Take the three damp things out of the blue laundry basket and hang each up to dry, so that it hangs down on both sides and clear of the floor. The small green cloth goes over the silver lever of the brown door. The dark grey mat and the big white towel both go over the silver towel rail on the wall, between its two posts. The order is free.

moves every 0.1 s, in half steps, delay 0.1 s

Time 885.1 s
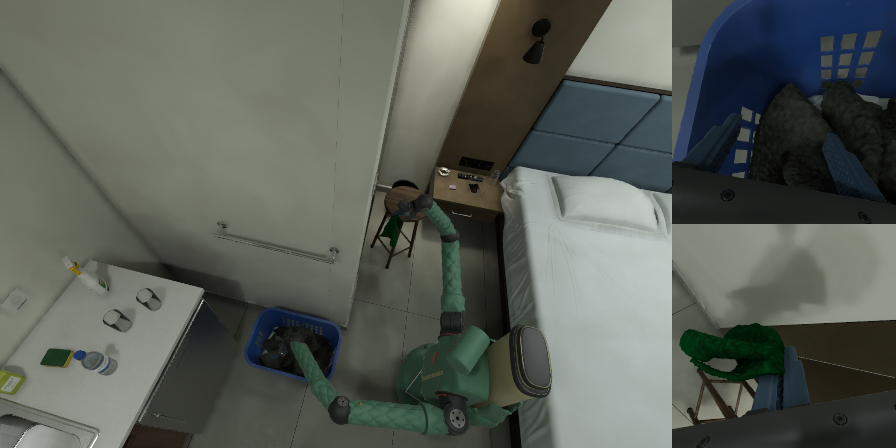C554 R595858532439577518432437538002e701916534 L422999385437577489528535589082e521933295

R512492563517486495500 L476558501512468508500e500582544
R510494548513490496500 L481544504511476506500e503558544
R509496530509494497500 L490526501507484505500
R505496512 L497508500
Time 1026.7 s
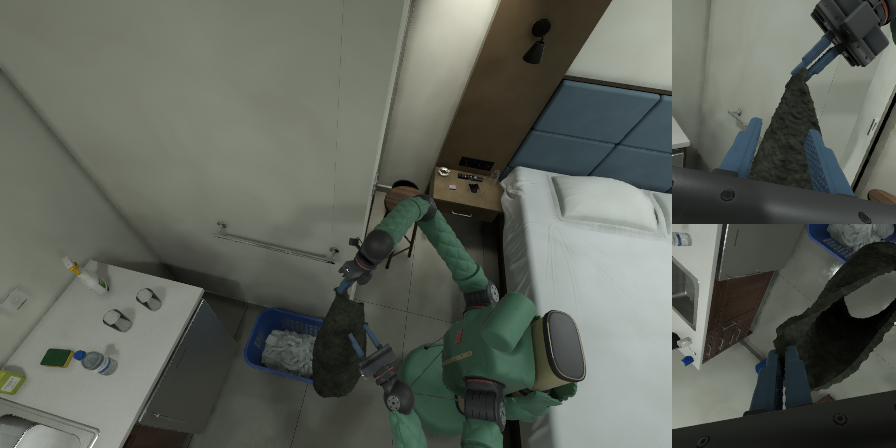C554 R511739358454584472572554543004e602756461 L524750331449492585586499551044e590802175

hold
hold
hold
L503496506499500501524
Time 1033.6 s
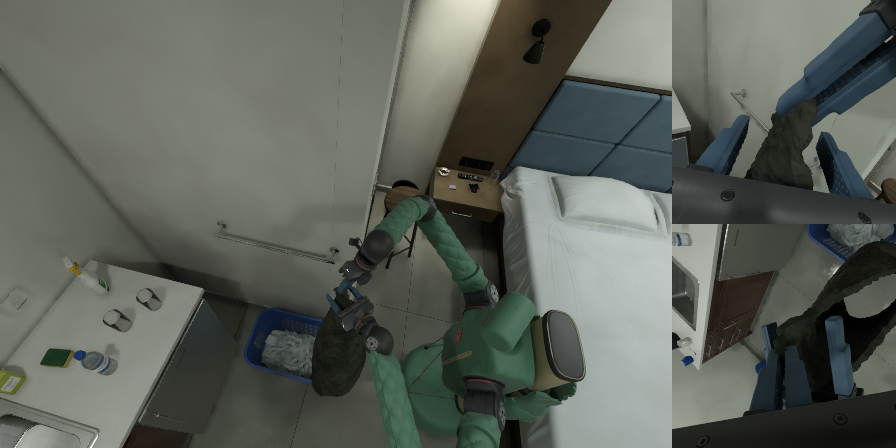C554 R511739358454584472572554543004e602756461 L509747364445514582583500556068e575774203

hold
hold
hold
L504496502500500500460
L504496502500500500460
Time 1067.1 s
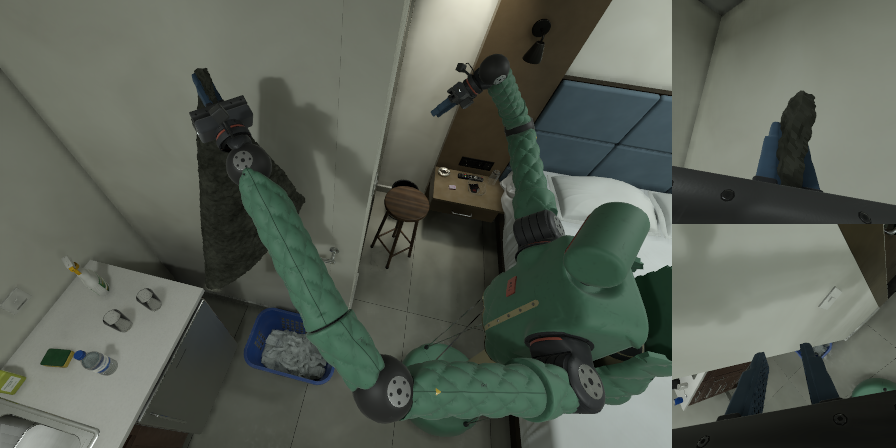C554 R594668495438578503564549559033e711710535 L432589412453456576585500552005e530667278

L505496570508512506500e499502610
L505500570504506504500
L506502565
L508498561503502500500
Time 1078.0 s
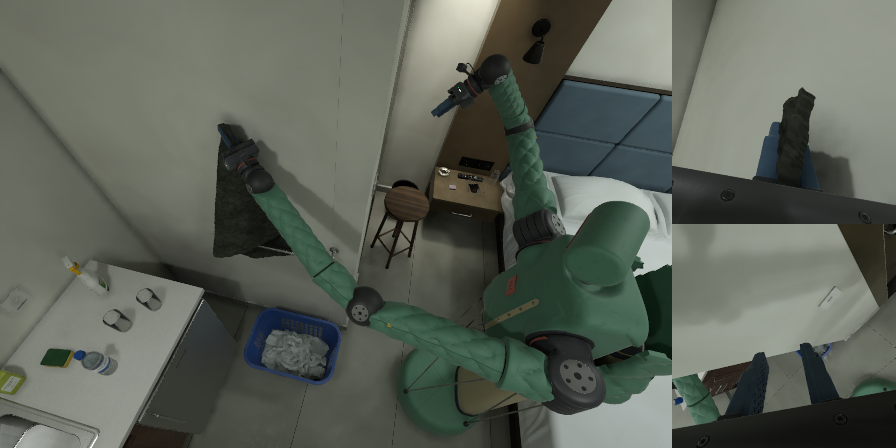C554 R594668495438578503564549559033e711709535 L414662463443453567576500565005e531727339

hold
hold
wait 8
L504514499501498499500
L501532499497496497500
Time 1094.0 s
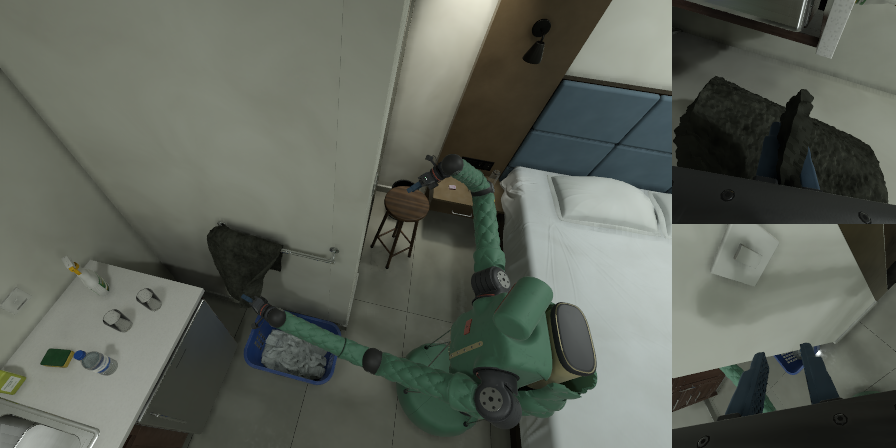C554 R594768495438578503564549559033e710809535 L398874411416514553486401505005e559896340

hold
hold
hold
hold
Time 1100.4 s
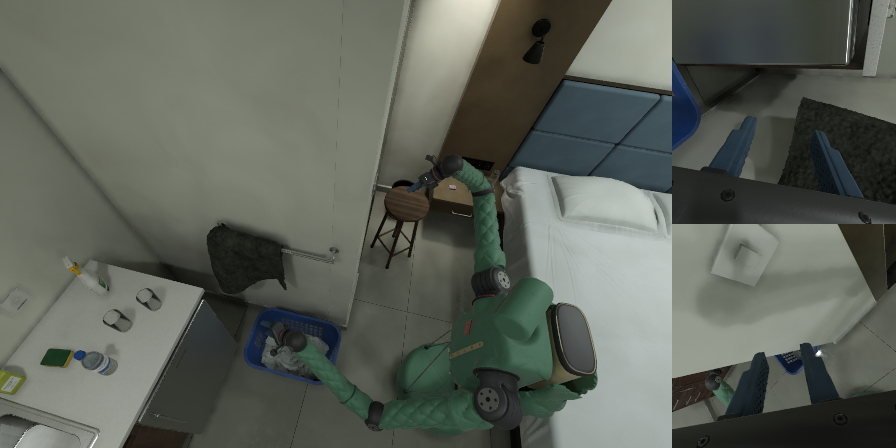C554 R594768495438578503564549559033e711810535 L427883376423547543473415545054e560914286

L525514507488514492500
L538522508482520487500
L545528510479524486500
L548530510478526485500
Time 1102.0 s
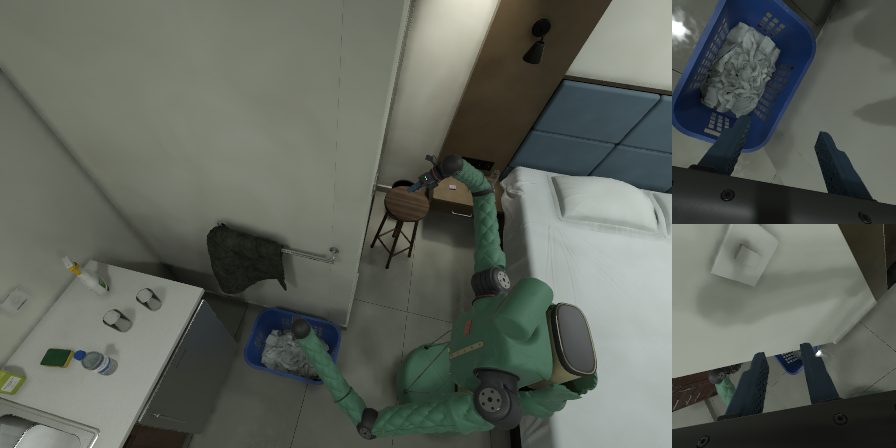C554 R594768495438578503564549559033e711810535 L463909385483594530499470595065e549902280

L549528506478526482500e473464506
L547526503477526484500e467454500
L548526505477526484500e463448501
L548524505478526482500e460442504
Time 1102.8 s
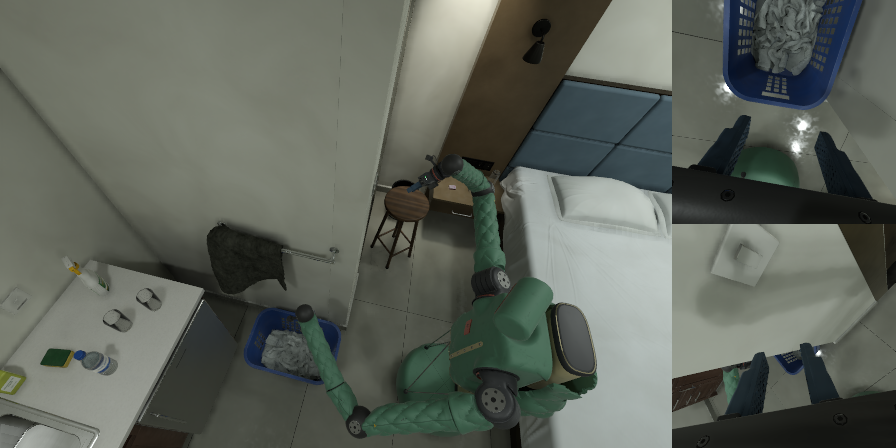C554 R594768495438578503564549559033e711809535 L482921388512599499530498595065e536882279

L507500499e495494513
Le498500510
L501496499
L500496497500500500500
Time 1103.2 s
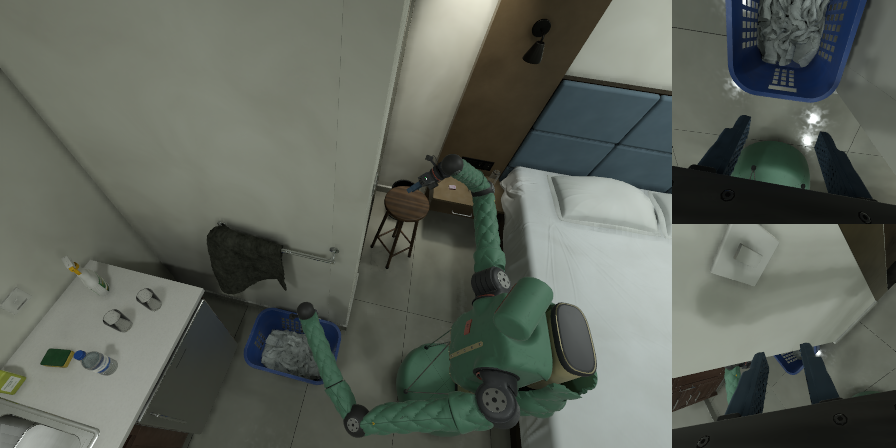C554 R594768495438578503564549559033e710810535 L484922388513599496533500595065e535881279

L501496499e486472502
Le473444495
Le468430492
Le469428493
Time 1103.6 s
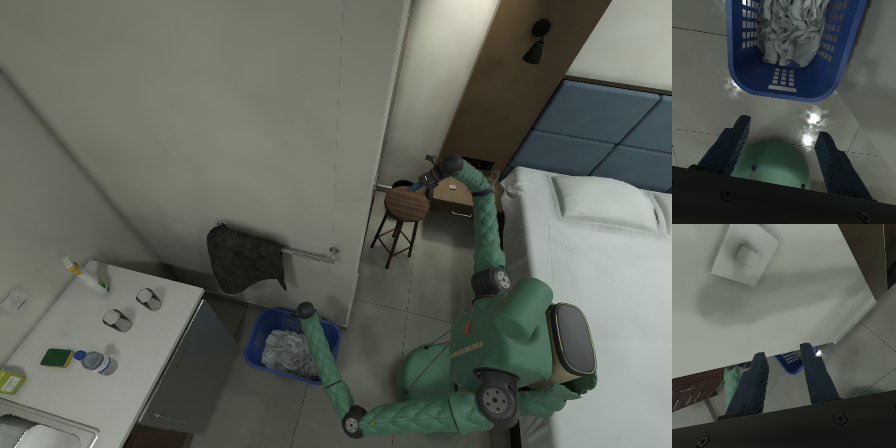C554 R594768495438578503564549559033e711810535 L484922388513599495533500595065e531872276

Le472428499
Le473426503
Le476430509
L501496499e478430512
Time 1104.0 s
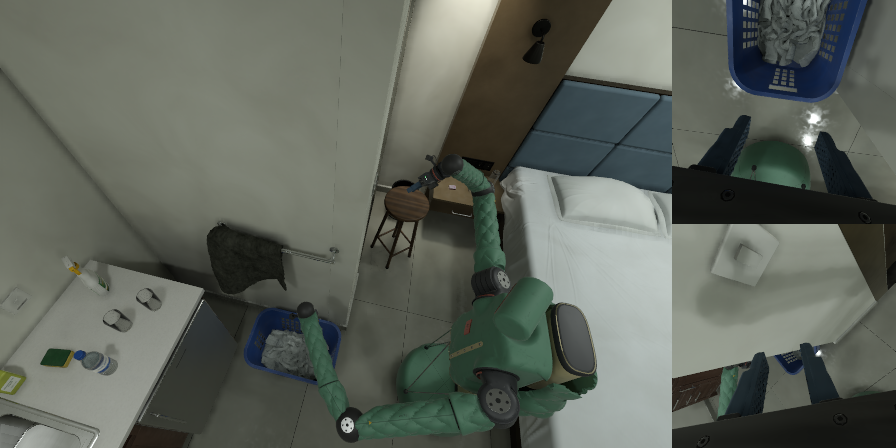C554 R594768495438578503564549559033e711810535 L484922388513599495533500595065e525856274

Le480426516
Le482428519
Le485430522
Le486428526
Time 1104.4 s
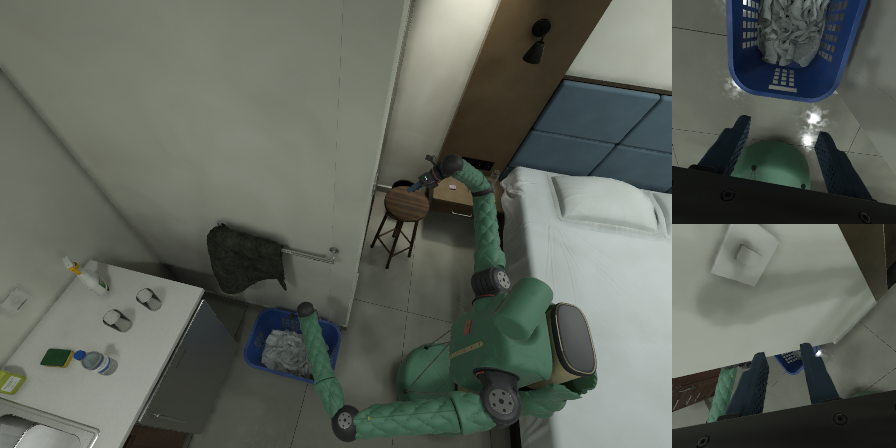C554 R594768495438578503564549559033e711810535 L484922388513599496533500595065e522839275

Le489432529
Le492434535
Le494434538
Le496432542
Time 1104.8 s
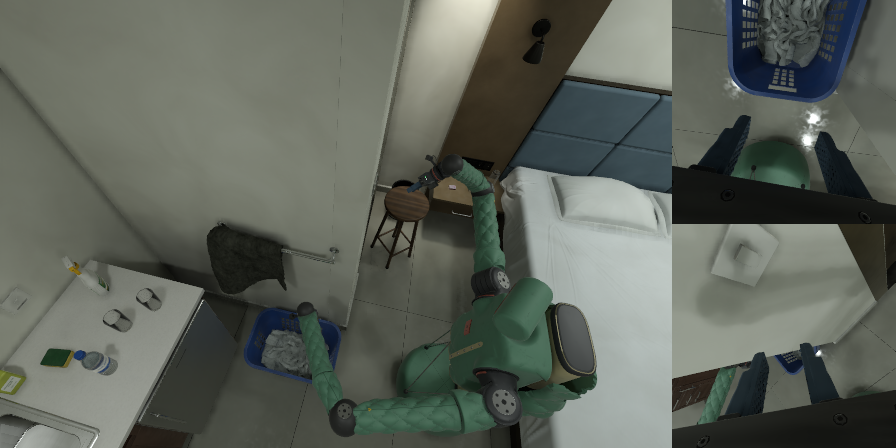C554 R594768495438578503564549559033e711809535 L484922388513599496533500595065e520822279

Re497502500 Le498438545
Le501438548
Le504438551
Le505444558
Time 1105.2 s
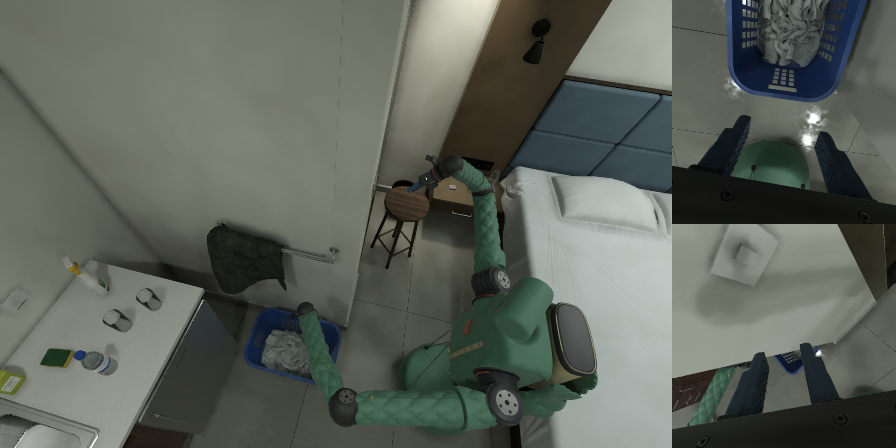C554 R594768495438578503564549559033e711809535 L484922388513599496533500595065e520807287

Le508448555
Le505470544
hold
hold
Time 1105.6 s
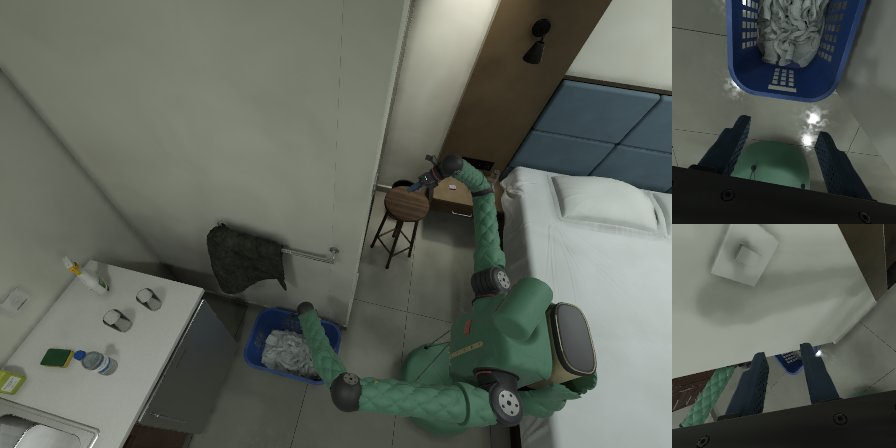C554 R594768495438578503564549559033e710810535 L484922388513599496533500595065e522797293

L500498497
R503498497 L500500497
R503506497e500510500 L501506499e499520514
R503514497e499518501 L501514499e499528514
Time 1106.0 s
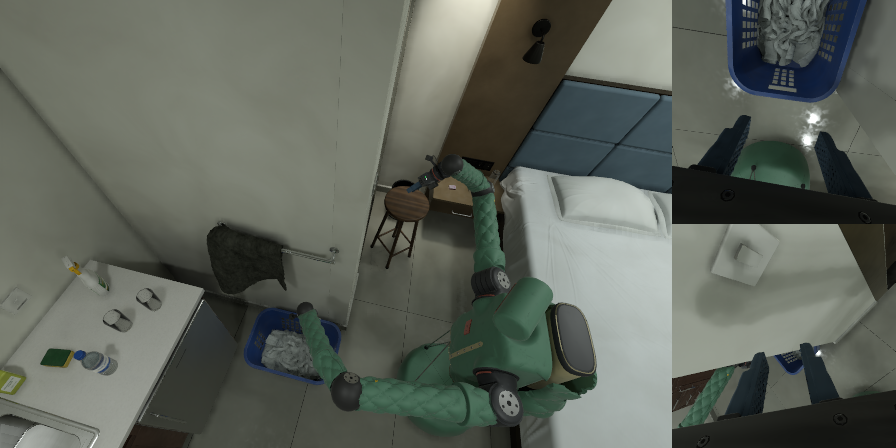C554 R594768495438578503564549559033e711810535 L484922388513599496533500595065e521798294

R501522499e497528500 L501522499e500540511
R500530497e496534501 L501530499e498548510
R502538496e499542501 L501540499e500556511
R502546496e503546500 L501546499e498560513
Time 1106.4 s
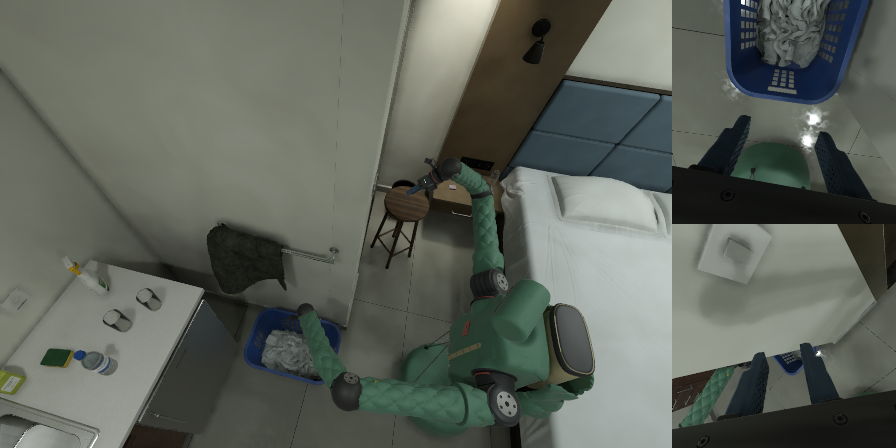C554 R594775495438578503564549559033e711817535 L484929388513599496533500595065e521805294

R503550497e506548500 L503550497e498562513
R503542497e500544500 L503542497e500556511
R502540496e497544500 L501540499e500558511
R502540496e496544501 L500540497e498558510
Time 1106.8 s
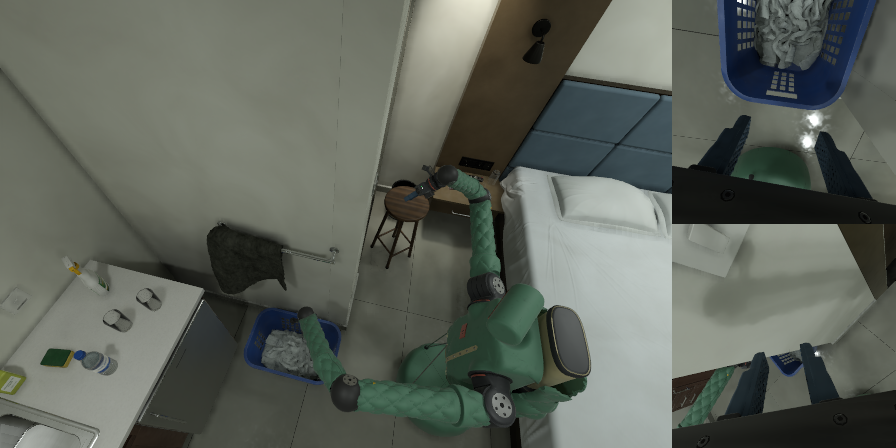C554 R594785495438578503564549559033e712827535 L484939388513599496533500595065e521815294

R502540496e497544500 L500542497e498558510
R502538496e497542500 L501538499e498556510
R503540497e500544500 L501542499e500558511
R501538499e499542501 L501540499e500554511
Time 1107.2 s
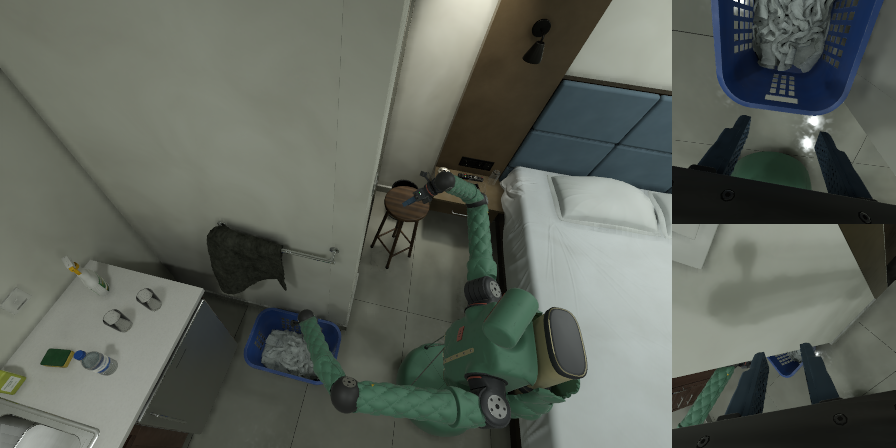C554 R594795495438578503564549559033e712836535 L484949388513599496533500595065e521824294

R501536499e497542500 L501536499e498554510
R502536496e497542500 L501536499e498554510
R502538496e497544500 L501540499e498556510
R502540496e499544501 L501542499e498558510
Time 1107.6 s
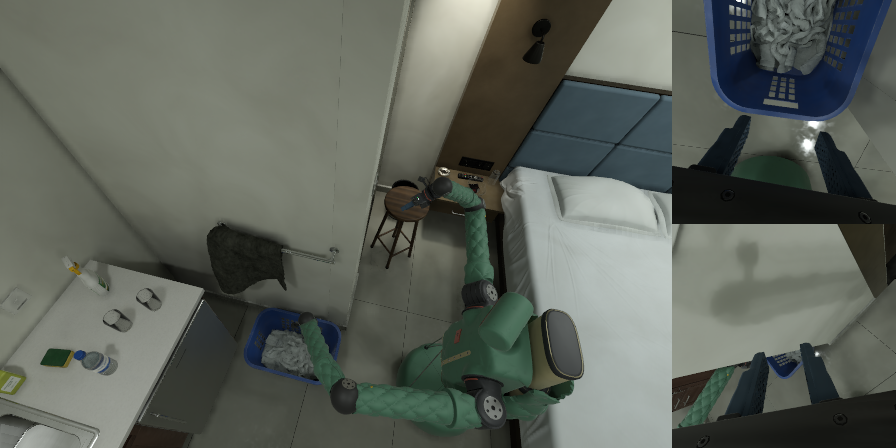C554 R594804495438578503564549559033e712845535 L484958388513599496533500595065e521834294

R501538499e499542501 L501538499e498554510
R503536497e497542500 L501536499e500552508
R503538497e497544500 L501536499e500554508
R502540496e497544500 L500540497e500556508
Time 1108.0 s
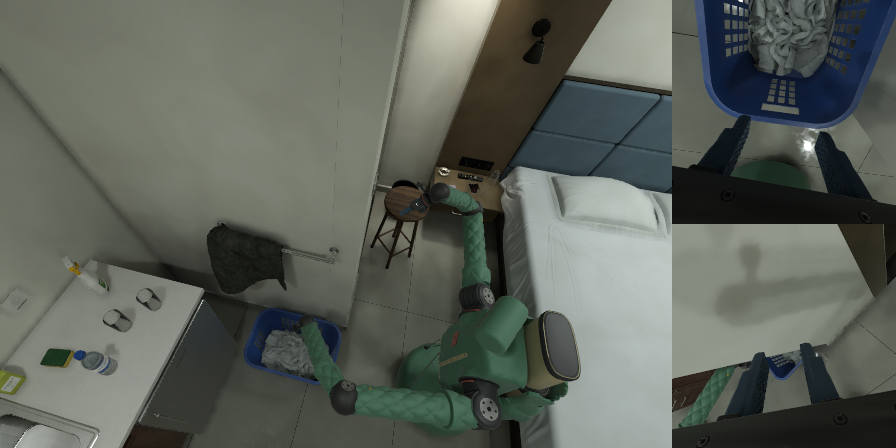C554 R594813495438578503564549559033e712854535 L484966388513599496533500595065e521842294

R500540497e499544501 L500542497e498558510
R500538497e499542501 L501540499e498556510
R503536497e499542501 L501538499e498552510
R503538497e500544500 L501538499e498554510
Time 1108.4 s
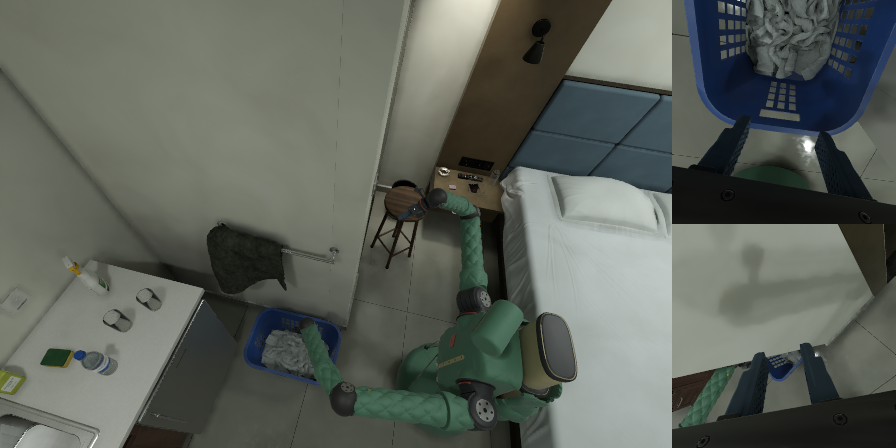C554 R594822495438578503564549559033e712863535 L484976388513599496533500595065e521851294

R503540497e500544500 L500538500e498556510
R500536497e497542500 L500536500e500554508
R500538497e497544500 L501540499e500554508
R501538499e497544500 L501540499e500554508
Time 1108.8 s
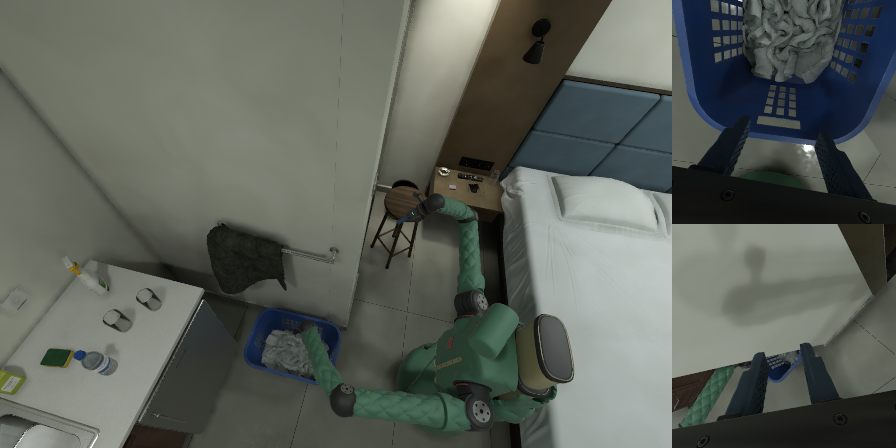C554 R594831495438578503564549559033e711872535 L484984388513599496533500595065e521861294

R503534497e496542501 L501536499e498552507
R503526497e493538501 L501526499e500546506
R502518496e493526501 L501516499e500534506
R502508496e497514500 L501508499
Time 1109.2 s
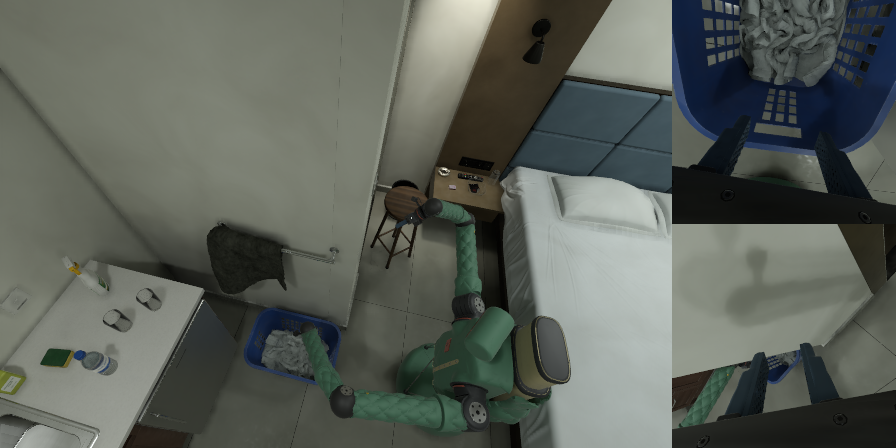C554 R594838495438578503564549559033e710880535 L484992388513599496533500595065e522868294

hold
hold
hold
hold
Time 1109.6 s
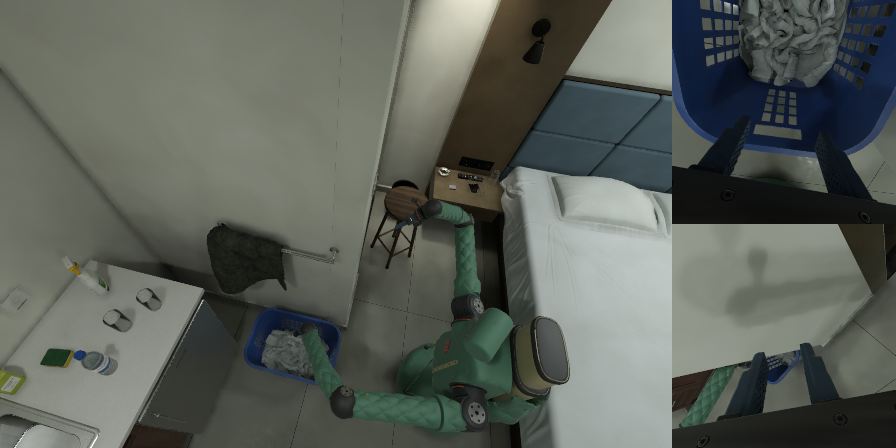C554 R594839495438578503564549559033e710880535 L484993388513599496533500595065e522868294

R501498499
L500506500
L501528499e493550504
L504554499e489588491
L506576497e490606490
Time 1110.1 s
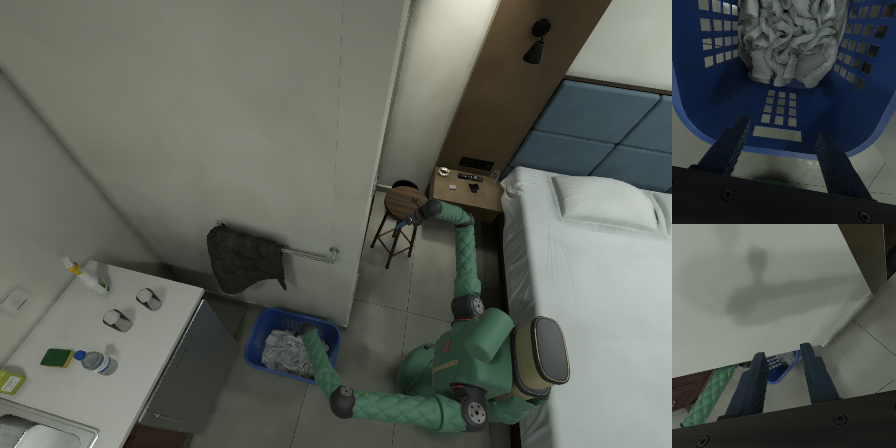C554 R595839495438578503564549559033e711880535 L484997388513599496533500595065e520876292

Re500502500 L504586496e496596504
L506588497e499580520
L506588500e502572531
L507588499
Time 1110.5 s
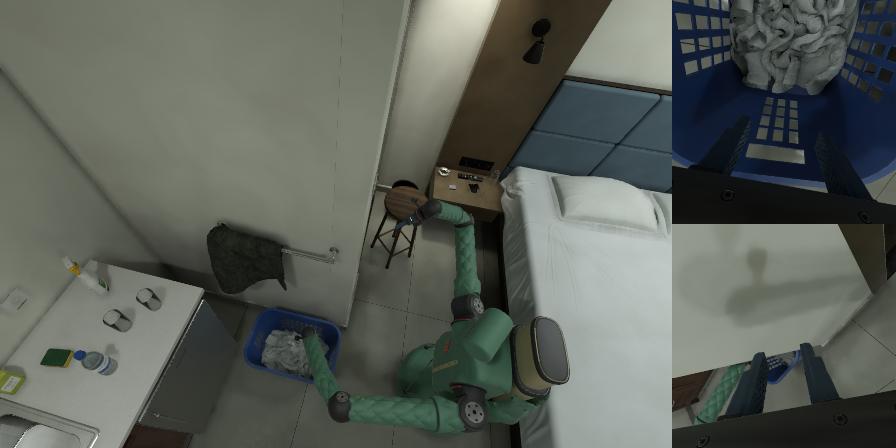C554 R594839495438578503564549559033e711880535 L485999388514599496533500595065e520892294

L506586497
L504568499
L503546500e507554513
L501522499e504540507
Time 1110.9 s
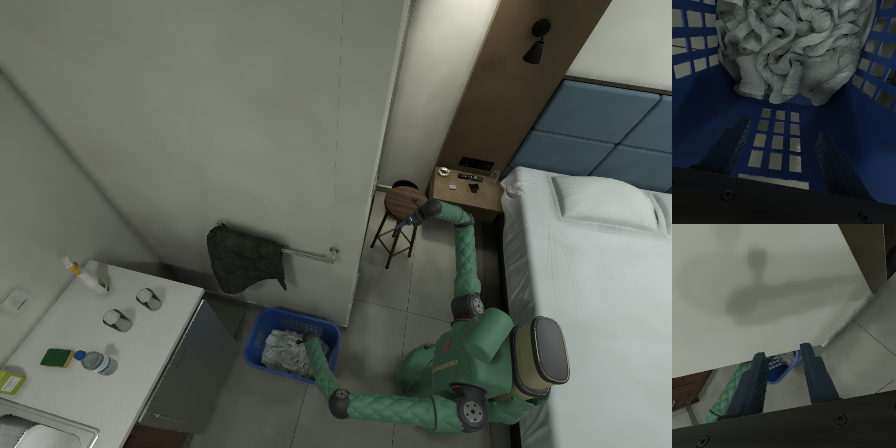C554 R594839495438578503564549559033e711880535 L486999388514599496533500595065e521904297

Le503524503
hold
hold
hold
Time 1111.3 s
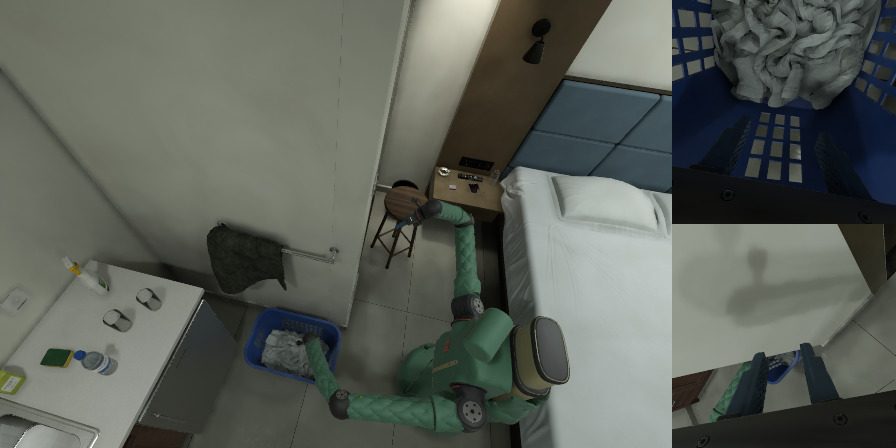C554 R594839495438578503564549559033e711881535 L486999387513599496533500595065e521905296

hold
L500500500
L500500503
hold
hold
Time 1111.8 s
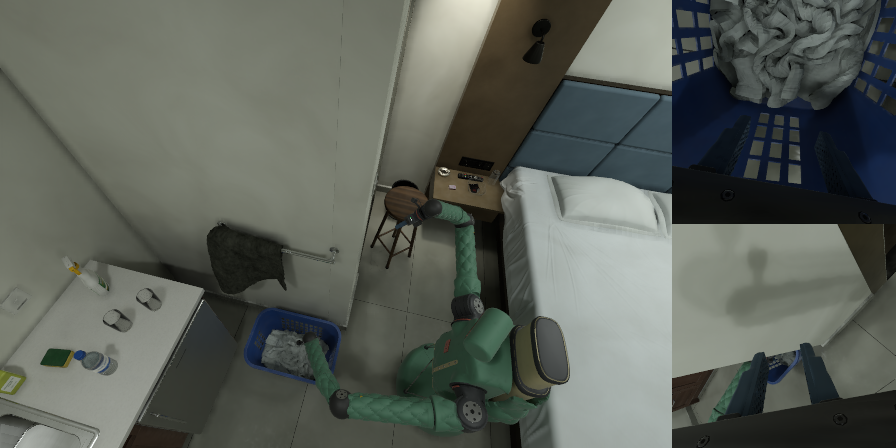C554 R594839495438578503564549559033e711881535 L486999388513599496533500595065e521906297

L500496497
L500498497500500500492
L503516500
L504538502
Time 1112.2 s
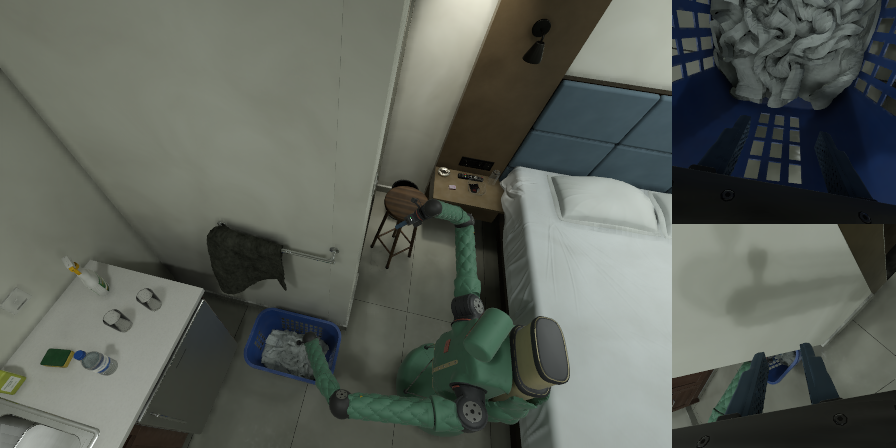C554 R594839495438578503564549559033e711880535 L486999388513599496533500595058e521907297

L506564503
L506578503499498501500
L510588505
L508588506501498501500
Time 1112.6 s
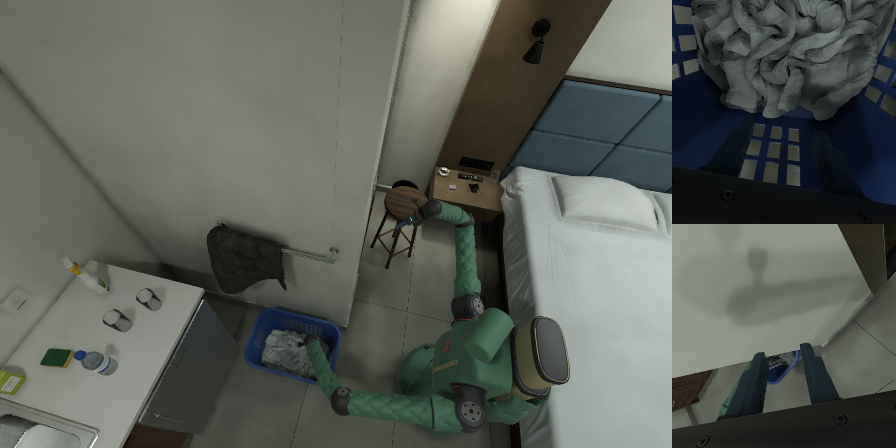C554 R594839495438578503564549559033e711880535 L487999389514599495532501595057e524919303

L507588505501496501500
L508586503
L507572502
L507554502
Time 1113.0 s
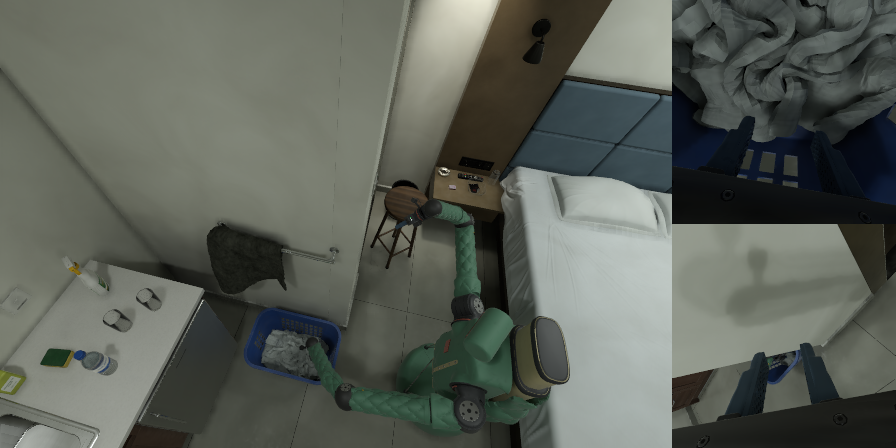C554 R594839495438578503564549559033e711881535 L489999390514599495530500595057e530934309

L504542499
L506540497
L504532499
L507526499
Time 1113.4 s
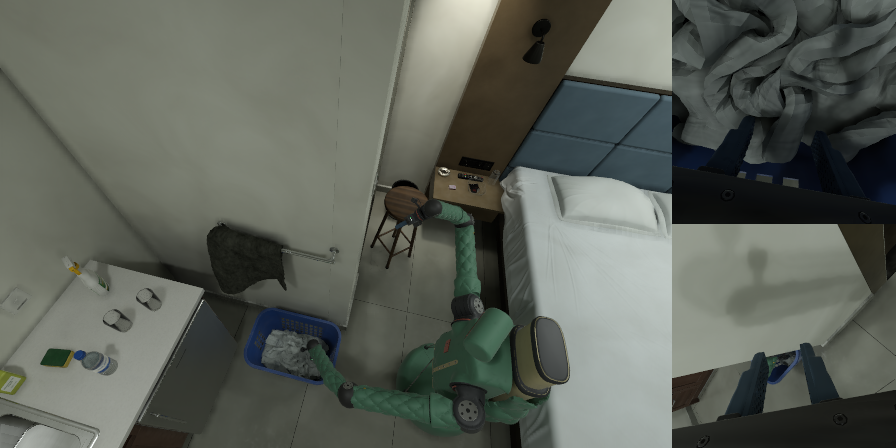C554 R594839495438578503564549559033e711880535 L490999389513599496530500595057e533942312

L501512499
L501502499
hold
hold
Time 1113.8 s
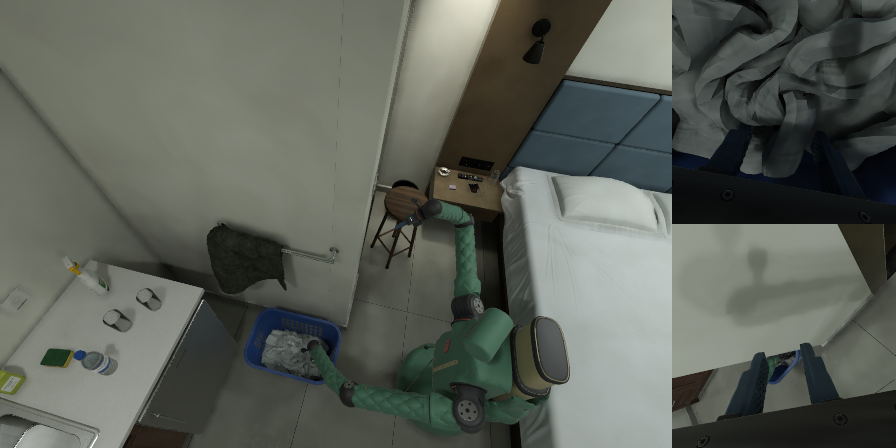C554 R594839495438578503564549559033e710880535 L490999389513599496530500595057e534943312

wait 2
L500498500500500500460
L500498500500500500460
L500496500500500500460
L501496499500498500490
L501496499500500500490
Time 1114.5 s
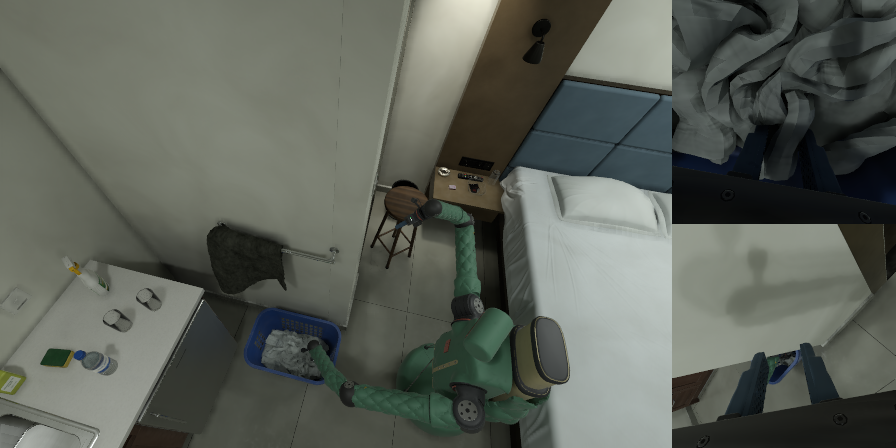C554 R594839495438578503564549559033e710880535 L490999389513599495530500595018e534944312

L501496499500500500491
L500496500500500500490
L500498500500500500490
L501498501500500500494
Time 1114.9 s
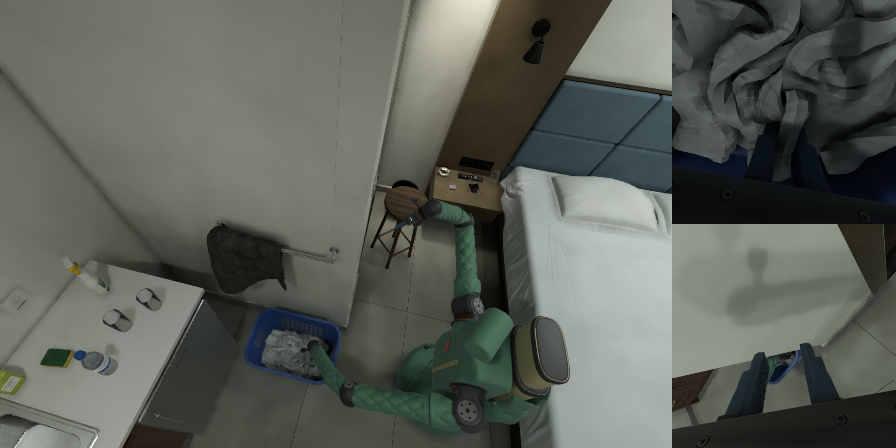C554 R594839495438578503564549559033e710880535 L490999389513599495530501595013e534944313

L500496500501500501492
hold
hold
hold
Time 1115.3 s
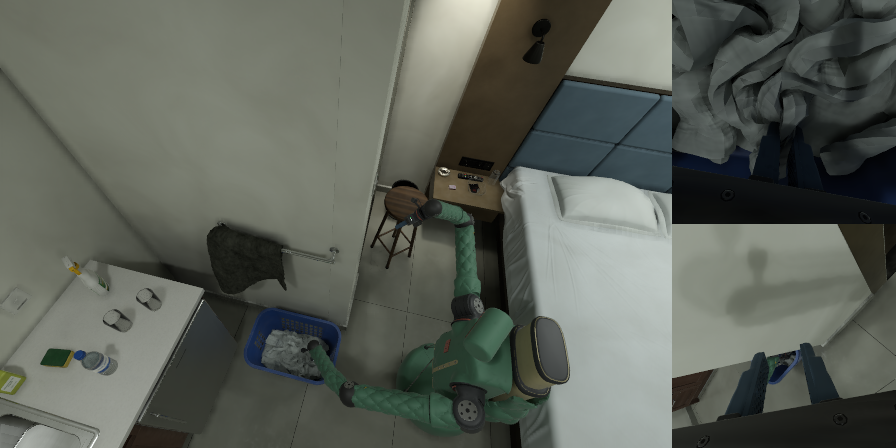C554 R594839495438578503564549559033e710880535 L490999389513599496530500595009e534943312

L501498499500500500495
L501496499500500500495
hold
L500496500
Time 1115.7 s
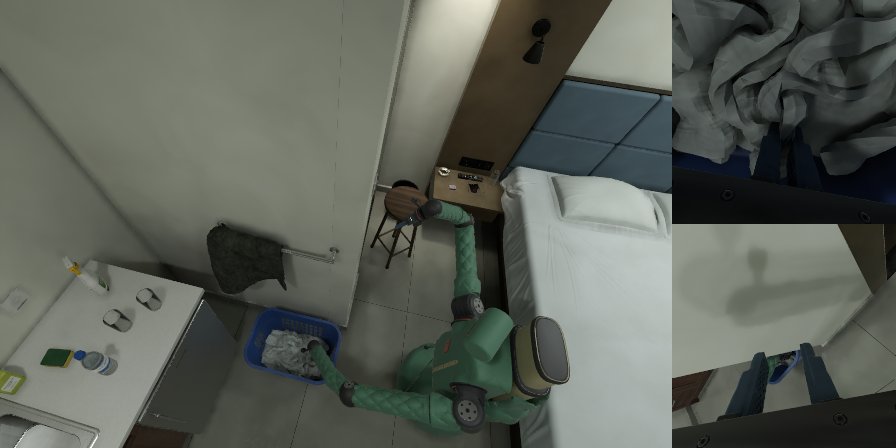C554 R594839495438578503564549559033e710880535 L490999389513599495530501595008e534943312

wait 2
L497470500e496496490
L493438501501500501500e484474471
L486406499503500503500
L484390501503502506500
